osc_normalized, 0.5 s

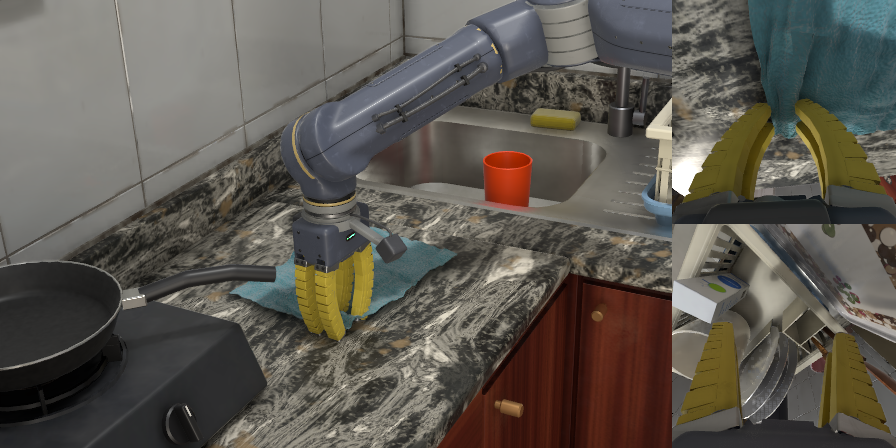R 639 0 1134, 0 0 -100, -3 -100 0, 110. L 344 767 920, 0 0 -100, 73 -69 1, 25. Camera -750 882 1575, 90 -10 -43, -14 -99 -6

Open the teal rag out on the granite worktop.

[0.000, 0.001, 0.000, 0.000, 0.000, 0.000, -1.00, -0.016, 0.018, 0.001, -0.007, -0.002, 0.003, 0.89]
